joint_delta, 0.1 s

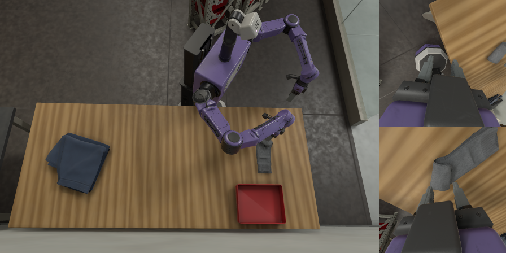R joints 110 36 70 103 -47 -105 94, 484 -144 895, 1 -15 -99, 6 -99 15, 49. L joints 92 57 87 106 -51 -87 73, 492 165 880, 0 -34 -94, -1 -94 34, 45. Torso joints 668. Base. Camera 269 -783 2274, -14 30 -94, 85 53 4

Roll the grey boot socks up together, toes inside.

R513432471475514465549500 L499500500500499501499500 B500500500
